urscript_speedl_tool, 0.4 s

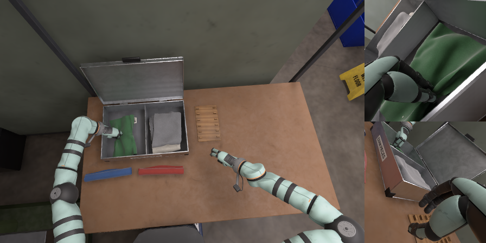R 154 929 171, -26 94 22, -71 -34 61, 28, tips 13 19 104, 18 60 105, 3 59 105. L -326 1023 290, 0 100 0, -100 0 -9, 0, tips 12 -34 106, 17 -44 106, 3 -42 106. Base. Camera 1891, 0 94 35, 100 0 0

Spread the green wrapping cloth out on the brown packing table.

speedl(in_tool([0.000, 0.000, 0.000, 0.00, 0.00, 0.00]), a=5) # right
rq_move(166) # right
set_thumb([0.000, 0.000, 0.000]) # right
set_index([0.000, 0.000, 0.000]) # right
set_middle([0.000, 0.000, 0.000]) # right
speedl(in_tool([0.000, -0.006, -0.023, 0.00, 0.00, 0.00]), a=5) # left
rq_move(255) # left
set_thumb([0.000, 0.000, 0.000]) # left
set_index([0.000, 0.000, 0.000]) # left
set_middle([0.000, 0.000, 0.000]) # left
set_base([0.000, 0.000, 0.000])
